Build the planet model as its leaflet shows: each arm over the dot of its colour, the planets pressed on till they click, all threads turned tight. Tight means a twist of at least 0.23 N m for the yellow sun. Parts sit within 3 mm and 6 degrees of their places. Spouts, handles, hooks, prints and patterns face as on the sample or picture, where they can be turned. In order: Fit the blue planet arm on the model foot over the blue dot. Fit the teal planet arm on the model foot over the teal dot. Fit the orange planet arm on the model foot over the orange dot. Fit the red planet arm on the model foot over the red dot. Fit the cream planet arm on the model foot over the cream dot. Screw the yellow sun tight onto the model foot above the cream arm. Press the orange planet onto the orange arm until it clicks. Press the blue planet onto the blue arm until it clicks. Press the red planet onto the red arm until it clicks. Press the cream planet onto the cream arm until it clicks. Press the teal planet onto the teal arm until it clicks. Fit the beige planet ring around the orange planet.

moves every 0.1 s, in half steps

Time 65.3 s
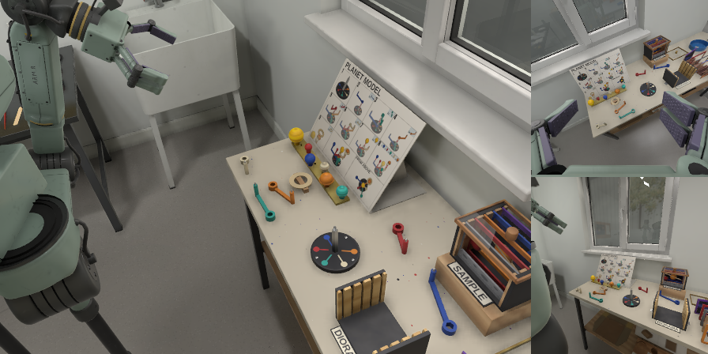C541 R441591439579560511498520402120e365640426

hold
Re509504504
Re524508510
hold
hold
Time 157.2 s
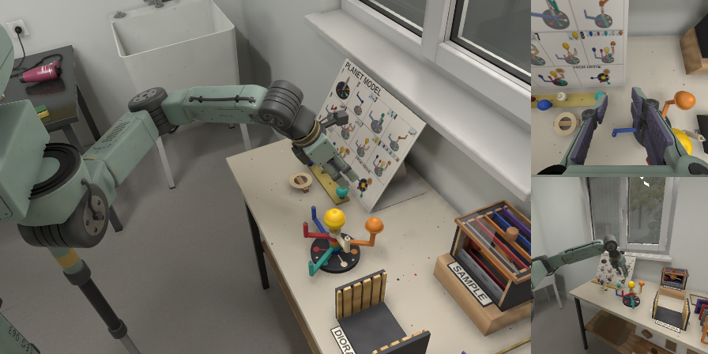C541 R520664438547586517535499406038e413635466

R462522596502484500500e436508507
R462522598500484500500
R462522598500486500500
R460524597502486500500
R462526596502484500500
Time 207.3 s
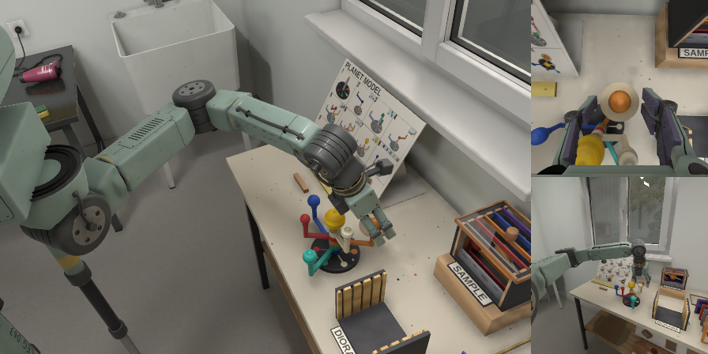C541 R534672405535592515540500408074e445626455

R500480500
R500466500
R498452500
R496444499e500466498
R488444497
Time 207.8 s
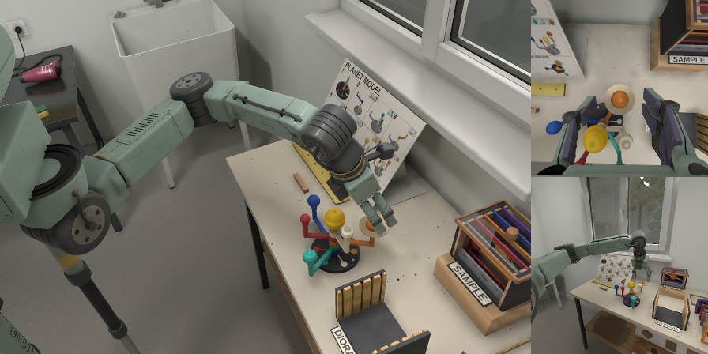C541 R533661405535592515540500408074e445621454

R478452497
R468460494
R463464493500500500506
R463472491
R467480492
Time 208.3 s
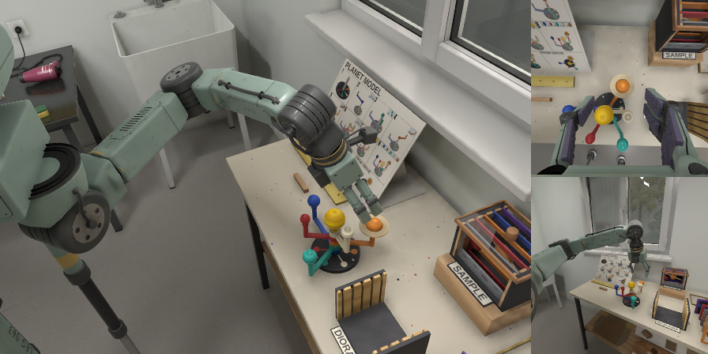C541 R524651403535592515540500408080e441616456

R480490497
hold
hold
hold
hold
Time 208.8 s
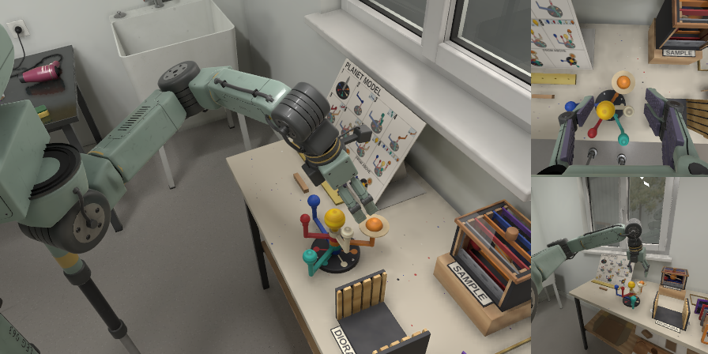C541 R523651403535592515540500408080e440616457

hold
hold
hold
hold
hold
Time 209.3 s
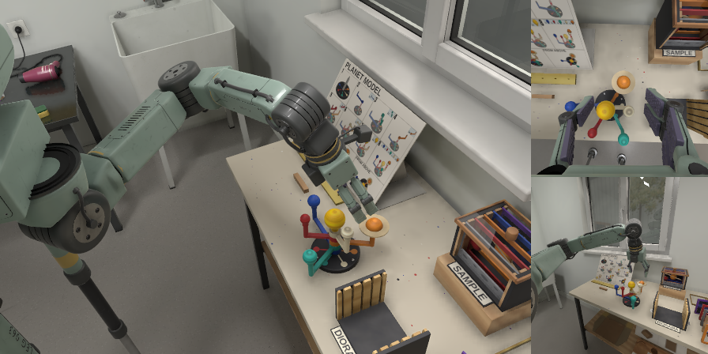C541 R523651403535592515540500408080e440616457

done
